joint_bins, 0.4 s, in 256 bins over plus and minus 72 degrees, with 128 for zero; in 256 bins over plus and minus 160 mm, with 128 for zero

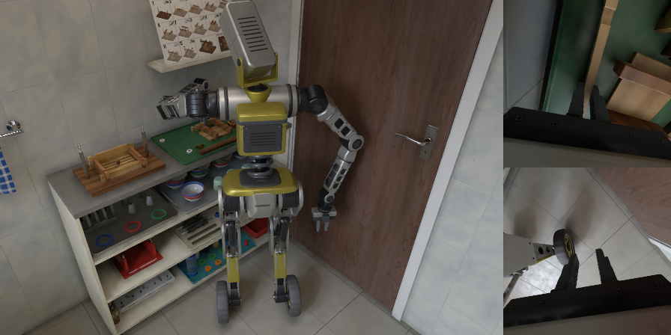R joints 16 45 -112 70 0 -23 106, 80 -330 466, 0 0 -100, 0 -100 0, 30. L joints 62 32 -62 71 64 -93 -16, 538 223 851, 0 0 -100, -75 -66 0, 11. Torso joints 412. Base. Camera -1273 161 1743, 83 -9 -55, -11 -99 0

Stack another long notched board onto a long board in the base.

128 128 128 128 128 128 128 70 131 129 130 132 130 123 129 0 128 128 128 128
